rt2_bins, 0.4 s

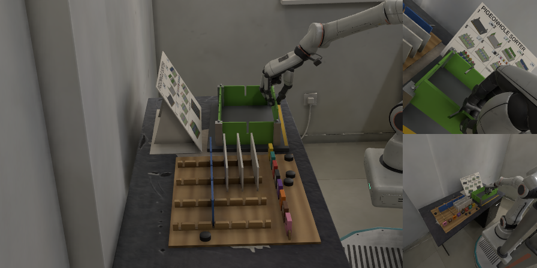R 520 -181 141, 8 -8 -99, 99 13 7, 0, tips 20 56 176, 33 77 178, 10 77 178, -14 60 79, -31 60 72. Base. Camera 462 1778 941, 16 -89 -43, -99 -16 -3

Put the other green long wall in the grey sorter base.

0 128 127 116 128 128 128 255 128 128 128 128 128 128 128 128 128 128 128 128 128 128 128 128 128 128
